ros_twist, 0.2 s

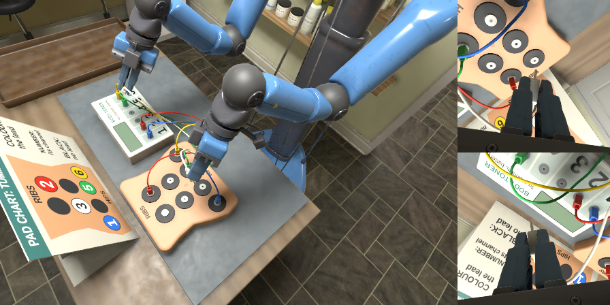R 590 -305 201, 44 -13 -89, -50 79 -36, 11. L 648 4 199, 43 -8 -90, 79 52 34, 11. Base. Camera 834 178 686, -48 -26 -84, -64 76 12

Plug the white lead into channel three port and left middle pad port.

right_twist: {linear: {x: 0.056, y: 0.050, z: -0.046}, angular: {x: 0.49, y: -0.29, z: -0.26}}
right_gripper: {position: 0.000}
left_twist: {linear: {x: 0.045, y: -0.042, z: -0.046}, angular: {x: -0.59, y: -0.09, z: 0.19}}
left_gripper: {position: 0.000}
cmd_vel: {linear: {x: 0.000, y: 0.000}, angular: {z: 0.00}}
